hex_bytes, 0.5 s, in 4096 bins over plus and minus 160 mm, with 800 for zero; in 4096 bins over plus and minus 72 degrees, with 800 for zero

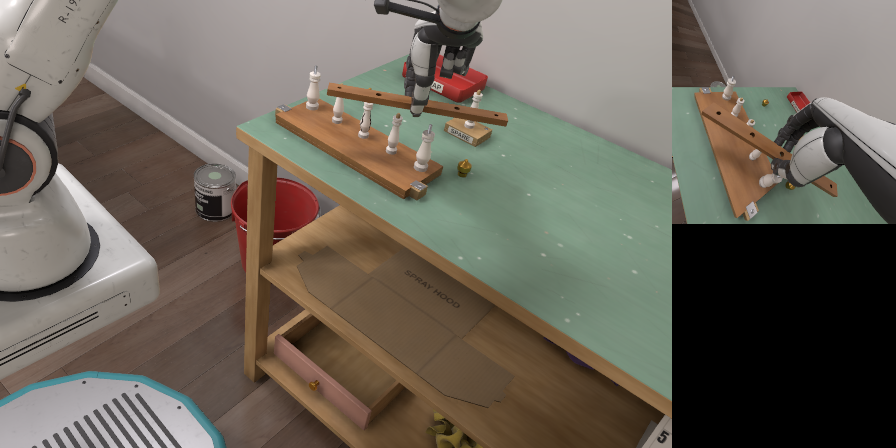R 199 496 957, 0 100 4, 11 -4 99, 20, tips 22 45 176, 34 86 178, 10 86 178, -15 61 79, -31 59 73. Camera 1462, 7 64 77, 99 -11 0

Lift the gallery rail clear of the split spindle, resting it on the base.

6BE71287380A803712F57800800800800800800800800800800800800800800800
